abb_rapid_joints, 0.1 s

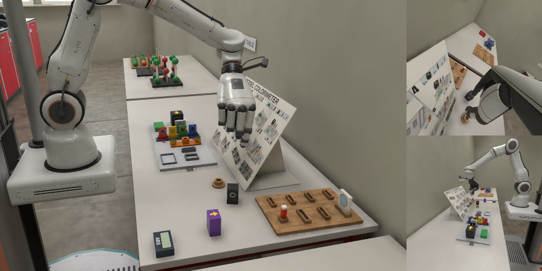R joints -2 17 104 -62 84 90, 574 -115 170, -2 1 -100, -12 -99 -1, 20, tips 21 37 177, 21 95 178, 9 62 106, -14 57 94, -30 55 85. Torso joints 471. Base. Camera 245 -1022 592, 21 89 -40, 97 -23 -1
MoveAbsJ [-1.8,16.5,104.1,-62.5,84.3,90.3], vmax, fine, tool0;
g_MoveTo 20.2;
Set_thumb [20.7,37.1,176.9];
Set_index [21.4,95.5,177.9];
Set_middle [9.0,61.7,105.7];
Set_ring [-14.3,57.1,94.1];
Set_little [-30.0,54.9,85.1];
Set_torso [470.9];
Set_base [0.0,0.0,0.0];

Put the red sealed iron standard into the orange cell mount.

MoveAbsJ [4.0,18.2,102.6,-63.2,79.3,87.7], vmax, fine, tool0;
g_MoveTo 20.4;
Set_thumb [20.9,37.0,176.9];
Set_index [21.0,95.9,177.8];
Set_middle [8.8,61.5,106.0];
Set_ring [-14.5,57.7,93.4];
Set_little [-29.5,54.9,85.1];
Set_base [0.0,-0.1,0.0];
